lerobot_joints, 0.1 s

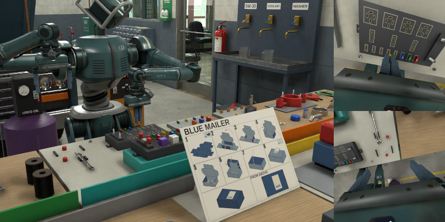R joints 109 77 -80 120 -71 112 -132, 336 -339 1125, 1 0 -100, -2 -100 0, 110. L joints 77 21 -86 116 78 -95 93, 337 22 924, 0 1 -100, -2 -100 -1, 4. Torso joints 405. Base. Camera 1672 -718 1431, -79 53 -29, 56 83 0
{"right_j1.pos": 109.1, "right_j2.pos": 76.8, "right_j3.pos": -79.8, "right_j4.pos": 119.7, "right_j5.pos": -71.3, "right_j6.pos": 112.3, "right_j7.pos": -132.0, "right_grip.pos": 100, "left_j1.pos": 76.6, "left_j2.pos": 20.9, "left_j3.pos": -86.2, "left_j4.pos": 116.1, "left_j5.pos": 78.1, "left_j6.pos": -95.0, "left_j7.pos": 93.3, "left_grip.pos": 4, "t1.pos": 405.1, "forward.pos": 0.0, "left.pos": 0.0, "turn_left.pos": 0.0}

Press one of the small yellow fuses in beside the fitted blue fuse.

{"right_j1.pos": 109.0, "right_j2.pos": 76.8, "right_j3.pos": -79.8, "right_j4.pos": 119.7, "right_j5.pos": -71.3, "right_j6.pos": 112.2, "right_j7.pos": -132.1, "right_grip.pos": 100, "left_j1.pos": 75.6, "left_j2.pos": 17.7, "left_j3.pos": -87.1, "left_j4.pos": 113.5, "left_j5.pos": 76.5, "left_j6.pos": -94.2, "left_j7.pos": 93.9, "left_grip.pos": 0, "t1.pos": 405.2, "forward.pos": 0.0, "left.pos": -0.1, "turn_left.pos": 0.0}
